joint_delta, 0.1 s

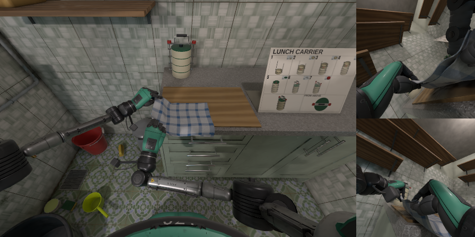R joints 32 0 -84 76 -79 -92 116, 463 104 970, 96 0 -29, 28 -29 92, 0, tips 15 38 125, 17 51 126, 7 45 63, -10 43 56, -22 42 51. L joints 54 43 -76 72 27 34 28, 617 93 974, 61 -60 -51, -22 48 -85, 0, tips 15 -41 126, 17 -54 126, 6 -45 63, -10 -43 56, -22 -42 51. Torso joints 333. Base. Head 0 45. Camera 101 0 1389, 67 0 -74, 0 -100 0

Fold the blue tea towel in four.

R491513524547514493525500t502520493i504481492m500500501r500500500l501499501 L543524476565472410506500t502476491i503524490m500500501r500500500l501501500 B500500500
